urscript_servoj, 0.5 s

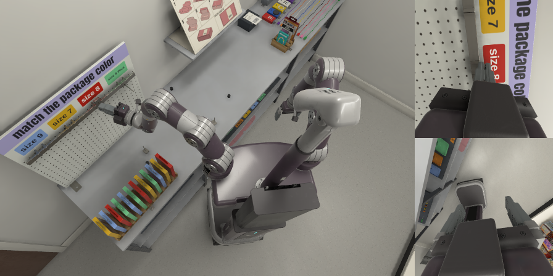R joints 8 23 24 122 0 11 -8, 344 -228 215, 0 0 -100, 0 -100 0, 94. L joints 54 33 25 107 11 -79 73, 363 667 422, 44 90 8, 19 -17 97, 4. Torso joints 811. Base. Camera -291 293 1435, 41 -7 -91, -11 -99 2
servoj([0.1380, 0.4017, 0.4154, 2.1347, -0.0034, 0.1910, -0.1348]) # right
rq_move(0) # right
servoj([0.9344, 0.5755, 0.4341, 1.8615, 0.1877, -1.3816, 1.2741]) # left
rq_move(245) # left
set_torso([0.811])
set_base([0.000, 0.000, 0.0000])

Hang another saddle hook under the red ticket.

servoj([0.1382, 0.4015, 0.4153, 2.1348, -0.0024, 0.1909, -0.1360]) # right
servoj([0.9344, 0.6193, 0.4560, 1.8395, 0.1862, -1.4200, 1.2771]) # left
rq_move(255) # left
set_base([0.000, 0.000, -0.0002])
